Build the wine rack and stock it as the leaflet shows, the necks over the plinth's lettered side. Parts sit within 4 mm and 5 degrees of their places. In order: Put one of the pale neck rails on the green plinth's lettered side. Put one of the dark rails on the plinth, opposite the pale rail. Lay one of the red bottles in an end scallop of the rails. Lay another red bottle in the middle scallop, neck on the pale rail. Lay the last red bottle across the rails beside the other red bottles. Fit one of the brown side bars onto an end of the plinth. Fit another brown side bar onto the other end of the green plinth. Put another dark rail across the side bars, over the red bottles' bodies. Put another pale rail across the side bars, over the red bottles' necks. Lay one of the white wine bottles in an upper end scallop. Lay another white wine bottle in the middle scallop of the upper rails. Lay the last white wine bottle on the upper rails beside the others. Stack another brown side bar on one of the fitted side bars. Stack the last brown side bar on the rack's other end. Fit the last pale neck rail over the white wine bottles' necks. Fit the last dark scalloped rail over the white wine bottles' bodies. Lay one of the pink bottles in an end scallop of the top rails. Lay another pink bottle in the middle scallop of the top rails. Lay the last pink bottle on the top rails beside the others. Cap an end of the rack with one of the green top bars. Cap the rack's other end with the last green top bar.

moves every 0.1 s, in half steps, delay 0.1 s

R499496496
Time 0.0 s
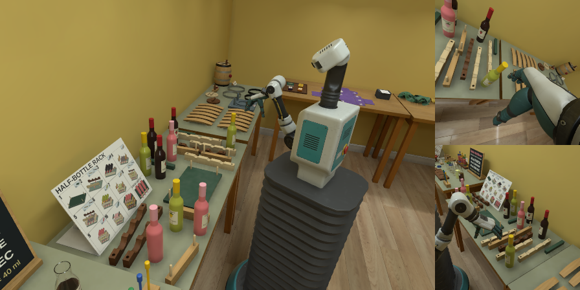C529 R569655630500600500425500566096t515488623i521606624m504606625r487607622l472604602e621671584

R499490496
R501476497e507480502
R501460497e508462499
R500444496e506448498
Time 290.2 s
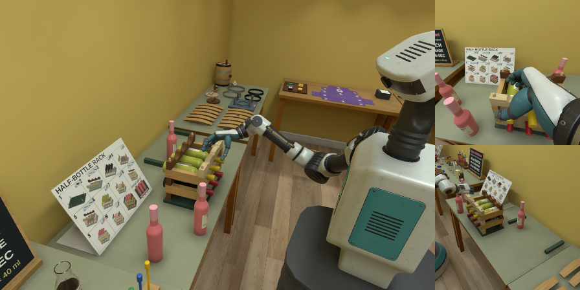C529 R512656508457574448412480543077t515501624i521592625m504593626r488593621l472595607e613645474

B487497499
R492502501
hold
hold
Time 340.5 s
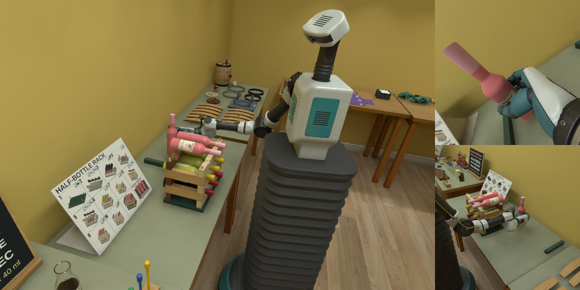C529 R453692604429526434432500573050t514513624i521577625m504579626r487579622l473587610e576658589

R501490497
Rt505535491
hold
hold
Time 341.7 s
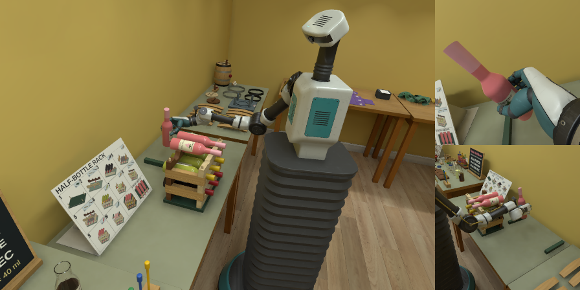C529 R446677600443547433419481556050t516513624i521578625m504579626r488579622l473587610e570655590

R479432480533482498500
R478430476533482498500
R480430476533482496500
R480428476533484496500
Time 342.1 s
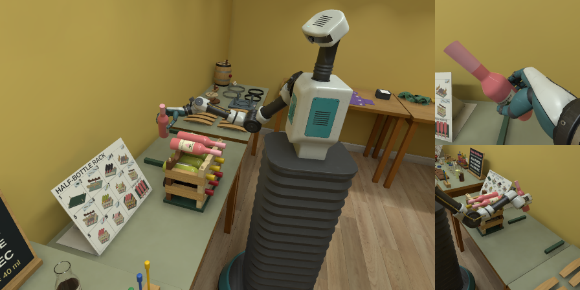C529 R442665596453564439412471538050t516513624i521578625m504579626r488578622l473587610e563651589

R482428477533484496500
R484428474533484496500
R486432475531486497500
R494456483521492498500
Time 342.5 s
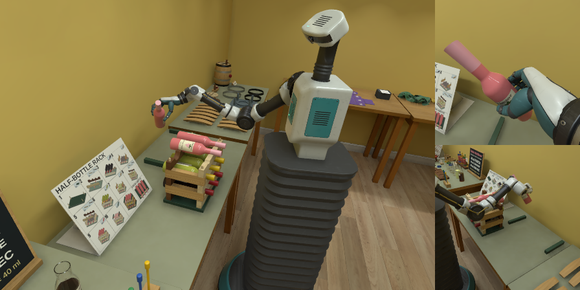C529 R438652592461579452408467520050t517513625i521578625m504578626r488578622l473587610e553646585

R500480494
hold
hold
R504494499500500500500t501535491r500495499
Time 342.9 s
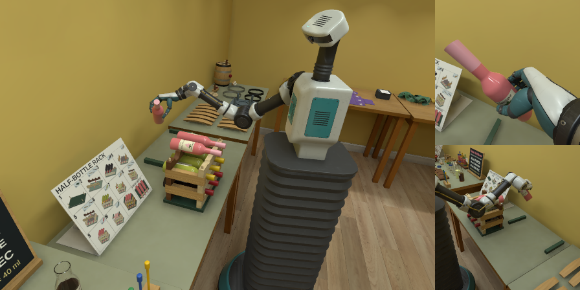C529 R437649591463582456407467516050t517513625i521578625m504578626r488578622l473587610e549644583

B498498504
B496494512
B492488521
B489483529
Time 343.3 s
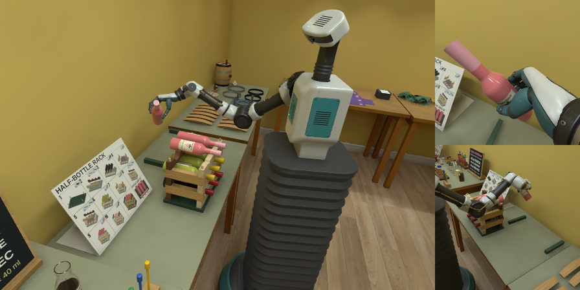C529 R436649588464582455407467514050t517513624i521577625m504578625r487578622l473587610e549644584

B486480535
B484476543
B482472550
B480468556
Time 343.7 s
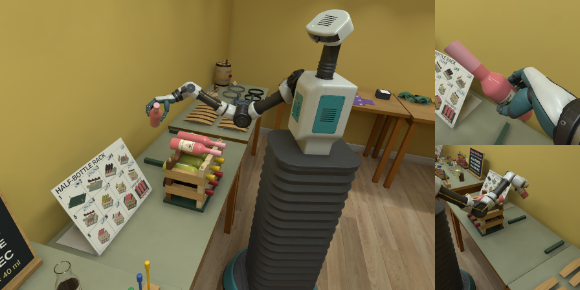C529 R435649578469582451406467504050t516512624i521577625m504578625r487578622l473587610e548644586

B478465561
B477463564
B476462567
Rt500536491m500489498 B475460569
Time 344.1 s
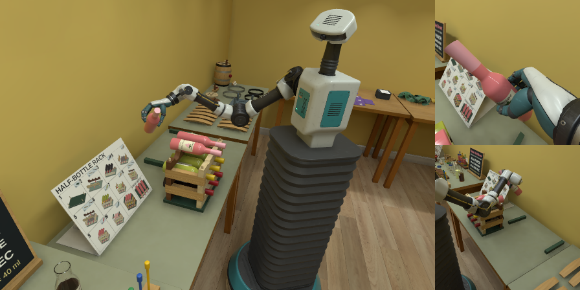C529 R434649561479582446407467486050t516512624i521577625m504578625r487578622l473587610e544644589

B475460569
B475460570
B476461569
B477462566
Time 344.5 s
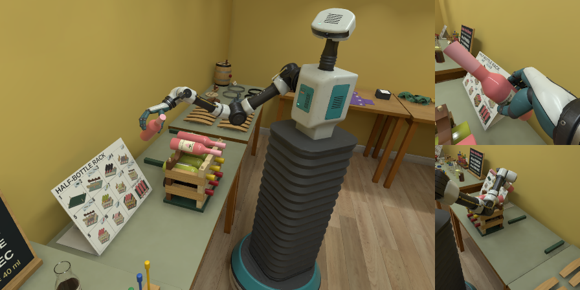C529 R438649542490582443412467467050t515513624i521577625m504579626r487578622l473587610e539644592

B478464562
B479466559
B480470554
B482473548
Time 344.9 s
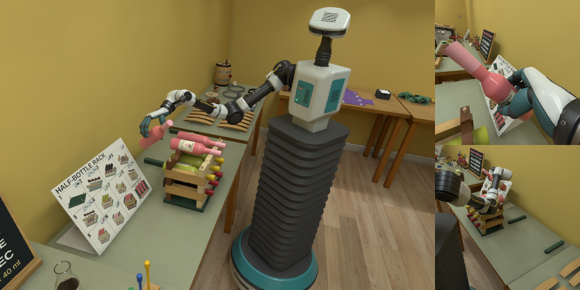C529 R444649526501582442419467452050t515513624i521577625m504579626r487578622l473587610e535644593

B485478540
B488482532
B491486524
B494490517
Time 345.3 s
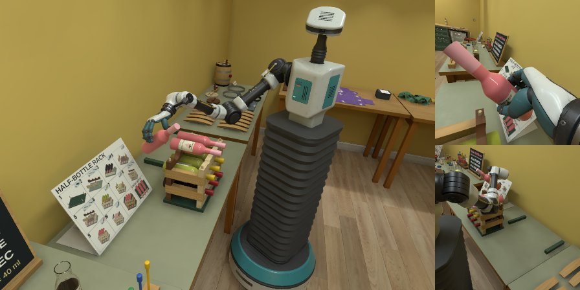C529 R449649517507582443425467443050t515513624i521577625m504579626r487578622l473587610e532644594

B497496509
hold
hold
hold
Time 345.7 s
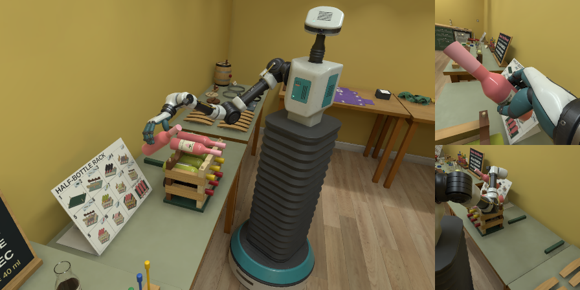C529 R451649515509582443426467441050t515513624i521577625m504579626r487578622l473587610e531644594

hold
hold
hold
hold
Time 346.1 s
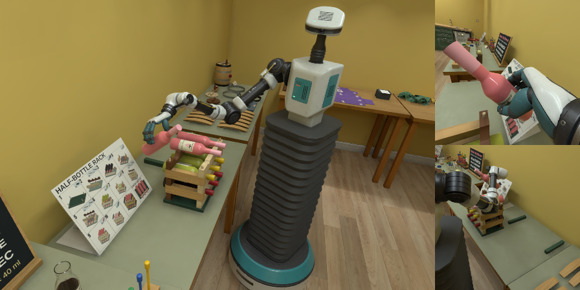C529 R451649515509582443426467441050t515513624i521577625m504579626r487578622l473587610e531644594

hold
R520494501512494508500
R537496501524488517500
R545498500528484522500t503535491
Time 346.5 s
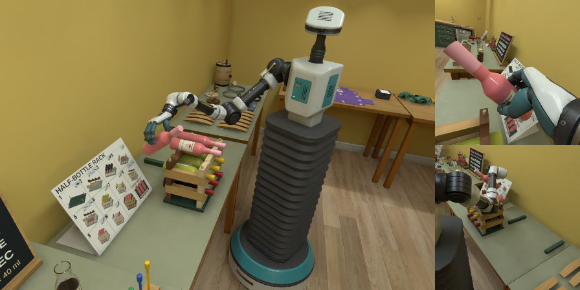C529 R453650515507585448429467437050t515513624i521577625m504579626r487578622l473587610e531644594

R545498500529484519500
R544498502529484519500
R544498502527484520500
R546500504529484521500
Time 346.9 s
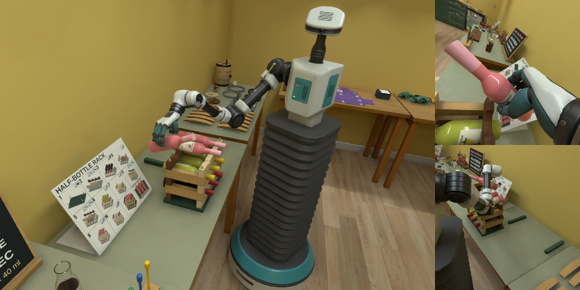C529 R461651516499594467442472424050t516512625i521577625m504578626r487578622l473587610e536647590

R546500504529484519500
R548500503529484519500
R547500505529484519500
R545502506528484517500
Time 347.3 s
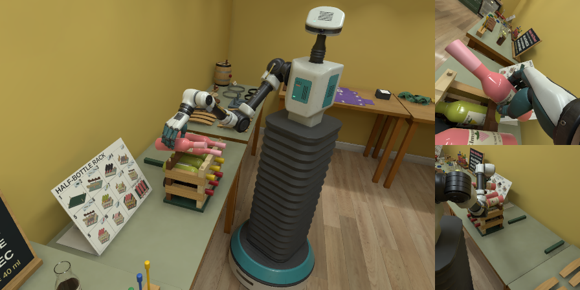C529 R470653518487598486455482413050t517513625i521578625m504578626r487578622l473587610e542650584

R543506507528484517500t499535491r501495499
R536516505528484517500
R529522504527484515500
R518514502519490510500
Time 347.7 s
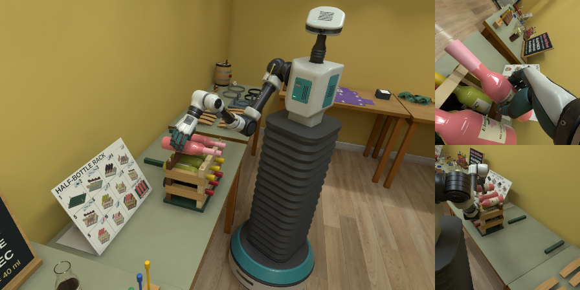C529 R477657520475597504467495406050t517513625i521578625m504578626r488578622l473587610e550652577

R508500499508496503500
hold
hold
R503504501498498501500
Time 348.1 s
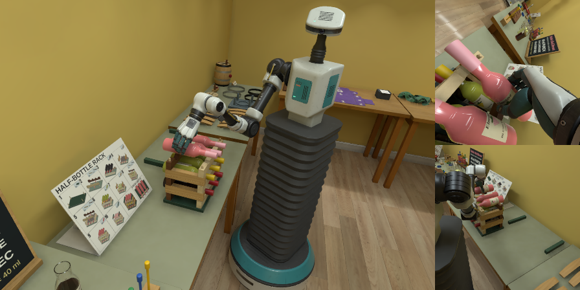C529 R478659520473596509470500405050t517513625i521578625m504578626r488578622l473587610e553653575

R502514499498494501500
R502520499
R502518499
R504518500
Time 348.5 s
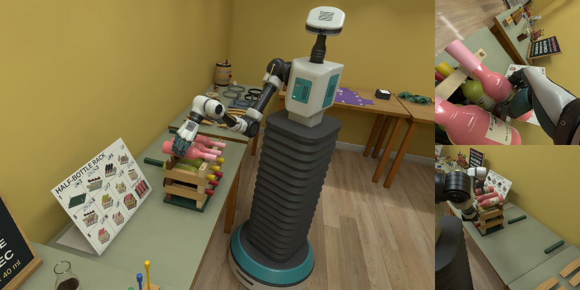C529 R478663520472596507473499404050t517513625i521578625m504578626r488578622l473587610e553654577

R504512500
R504506499t498535491m501489497
R504502499
R504498500
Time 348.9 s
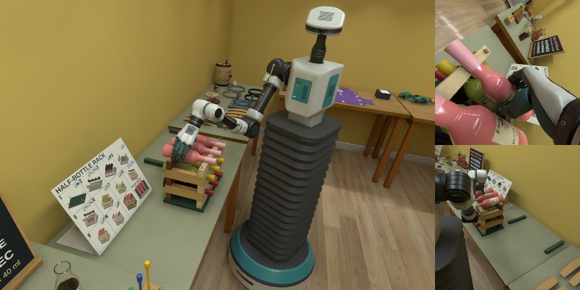C529 R478667520472596507473499404050t516513625i521578625m504578626r488578622l473587610e555655578

R504496500
hold
R504494499
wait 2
R502498499t498518498i499491499m500494499r500498500l500501500
Rt500499500i500499500m500499500r500499500l500501500
Rt500498500i500502500m500502500r500502500l500502499
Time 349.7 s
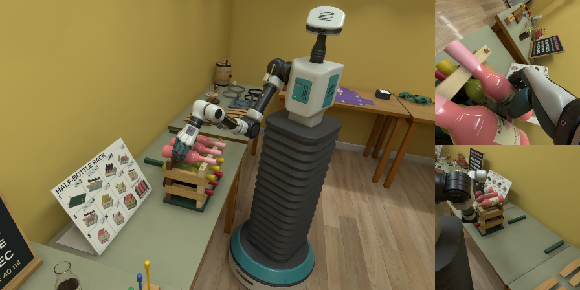C529 R478668520472596507472499404051t516512625i521577625m504578626r488578622l473587610e555655578

Rt500497500i500504500m500505500r500505500l500503499
Rt499492500i500511500m500511500r500511500l500508497
Rt499493499i500509500m500508499r500509500l499507497
Rt499497500i500505500r500505500
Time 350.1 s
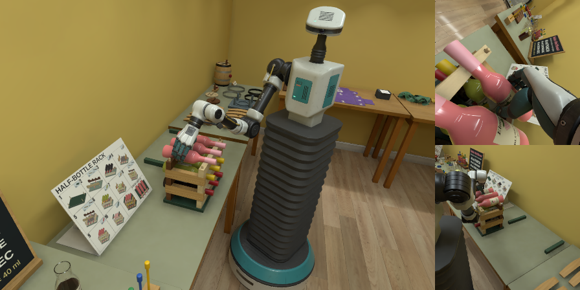C529 R478668520472596507472499404058t516509625i521581625m504582626r488581622l473588609e555655578

R504496500t499500500l499499500
R505480502t499500500l499498501
R505454502498500501500m500499500
R498434507497498499500t500511500i500489500m500488500r500488500l500490500
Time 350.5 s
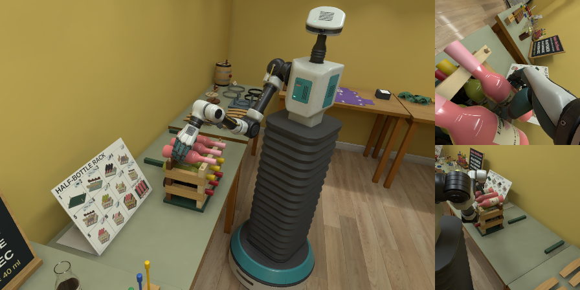C529 R478667520472596507473499404068t515505625i521588625m504588625r488588622l473589609e555655578

R487428516499494496500i500488500
R468440534500492496500t500511500i500489500m500488500r500488500l500490499
R447462557500492496500t500510500i500495500m500495500l499498499
R432482575502492495500t500503500i500495500m500495500r500495500l500496500
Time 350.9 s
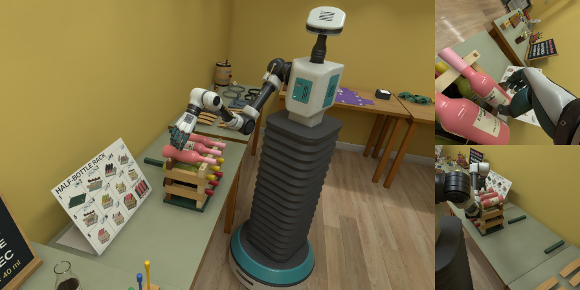C529 R475654523474596505476499403046t515515625i521576626m504577625r488577622l473579609e546650579

R431496582503492497500t500503500l500496500
R436508585503492497500t500502500m500499500
R441520587503492497500t500511498i500494499m500498500
R451530585503492497500t500503499i500498499m500499500
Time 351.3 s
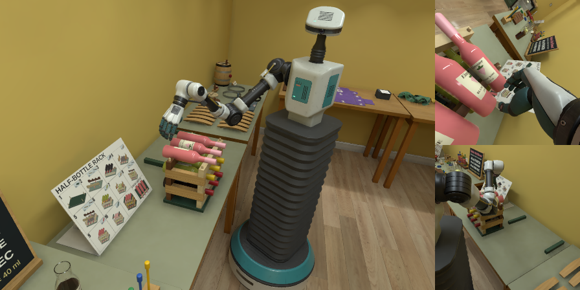C529 R459653540477597506482502402037t515520625i521572626m504572625r488572622l473574609e531645596

R460542586505492496500t500499500i500501500
R471544582504492494500t500496501
R480542572502494495500
R488530552501496497500
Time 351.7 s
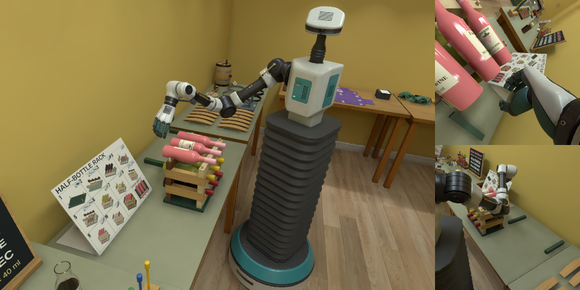C529 R450662558480598507488505401033t515523624i521571625m504571625r488572622l473574609e526641612

R499512524
hold
hold
hold
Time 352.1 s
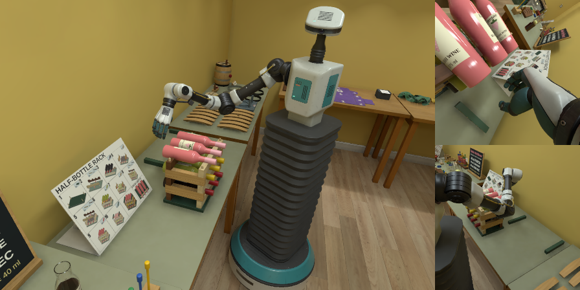C529 R448666565481598508490506401034t515522625i521571625m504571625r488572622l473574609e525641618

R502496499 B499498498
B494494491
B488487482
B482480474
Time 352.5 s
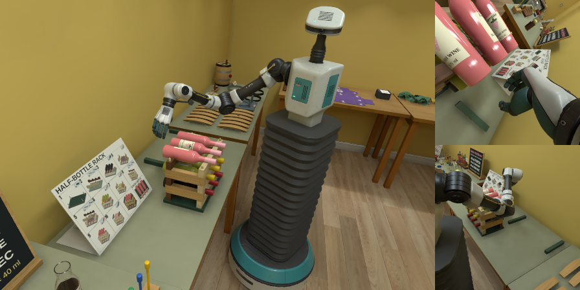C529 R448666567481598508489506401034t515522625i521571625m504571625r488572622l473574609e526641621

B477475467
R503496507500500500500 B474473463
B473472462
B474473463
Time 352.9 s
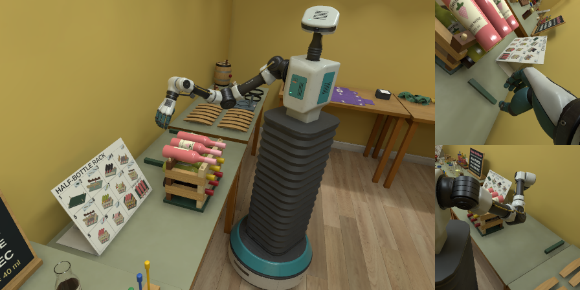C529 R447666598482598510480506402034t515522625i521571625m504571625r488572622l473574609e530641644

B477477467
B481481473
B488486481
B494493490
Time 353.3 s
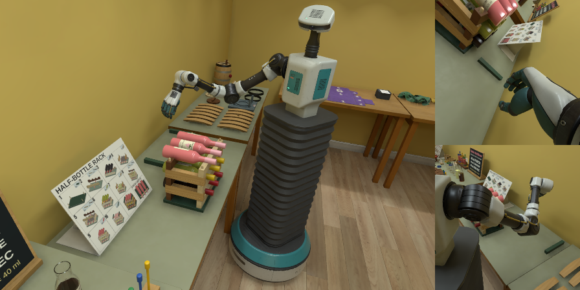C529 R450666630483598511470506405034t515522625i521571625m504571625r488572622l473574609e536641665

hold
hold
hold
hold
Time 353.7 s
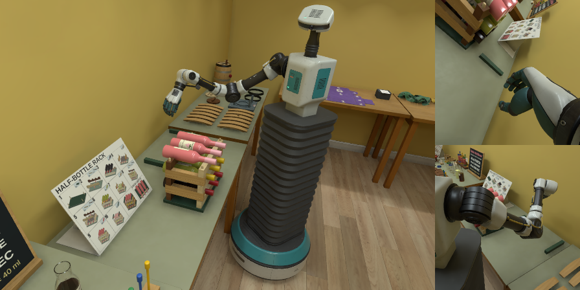C529 R451666634483598512469506405034t515522625i521571625m504571625r488572622l473574609e538641669

hold
hold
hold
hold
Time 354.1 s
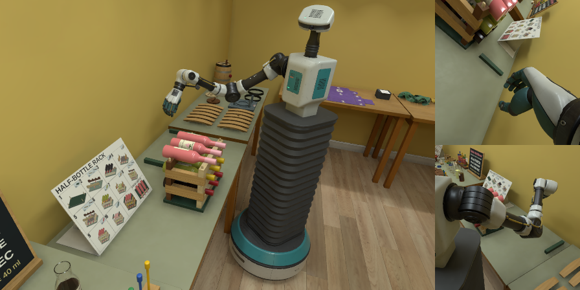C529 R451666635483598512469506405034t515522625i521571625m504571625r488572622l473574609e537641670

hold
hold
R509526535501496497500
R516556569502492495500
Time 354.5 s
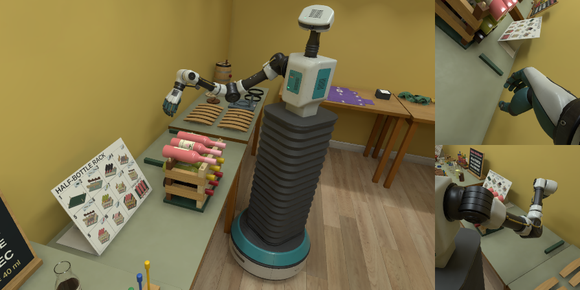C529 R451666634483598512469506405034t515522625i521571625m504571625r488572622l473574609e537641669

R520570586504492494500
R522566586502492495500
R526566584502492495500
R528566584503492497500
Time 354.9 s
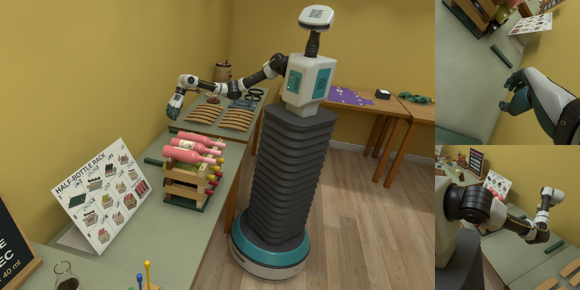C529 R454680651486598513474509404034t515523625i521571625m504571625r488572622l473574609e542640681

R532564582504492499500
R532564582502494499500
R533566581500494500500
R535566574501494502500
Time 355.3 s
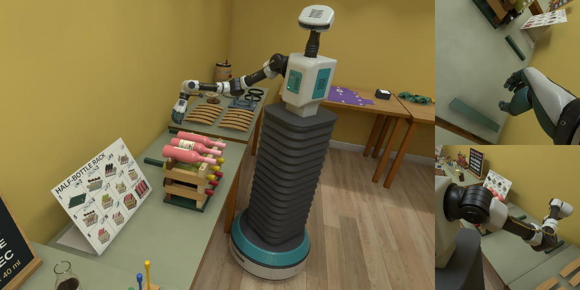C529 R460695669488598514480512403034t515522625i521571625m504571625r488572622l473574609e547638692

R531562559500496504500
R525556542500496504500
R514532520
hold
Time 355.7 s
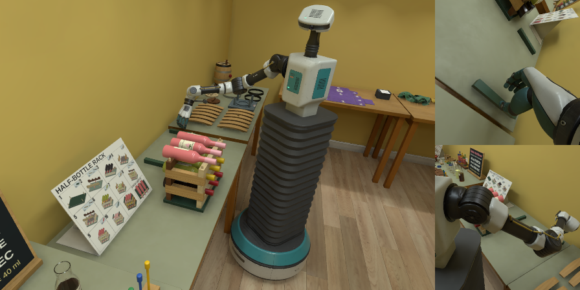C529 R465709682485598513483511402034t515522625i521571625m504571625r488572622l473574609e551638697

hold
hold
R502518499
R502540499
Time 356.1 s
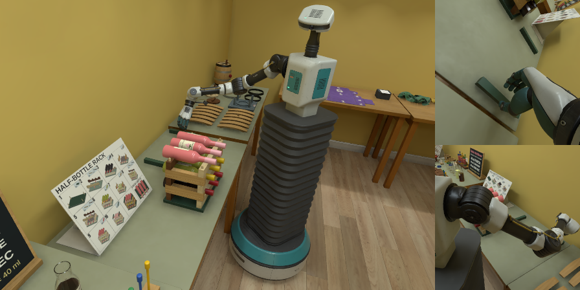C529 R466710683485598513484511402034t515522625i521571625m504571625r488572622l473574609e551638697

R502544495
R501532497
R501522497
R504516499
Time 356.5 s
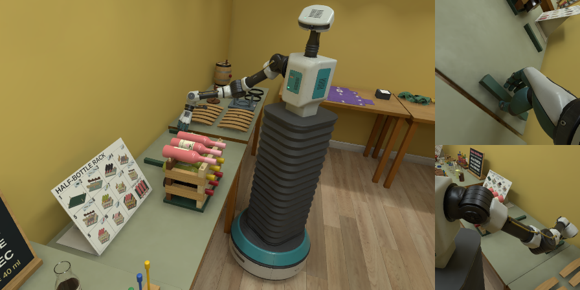C529 R465719683485598513484511402034t515522625i521571625m504571625r488572622l473574609e548641690

R504506499
hold
hold
hold
hold
